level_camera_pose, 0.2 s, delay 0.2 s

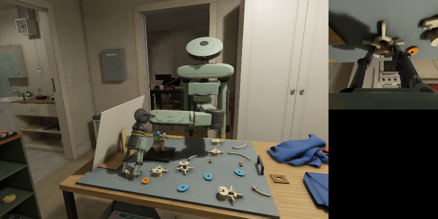R -167 454 742, -21 85 -49, 92 0 -39, 49. Base. Camera 1355, -1 24 97, 100 4 0
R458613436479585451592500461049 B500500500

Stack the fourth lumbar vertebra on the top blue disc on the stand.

R458610435480585452594503465041
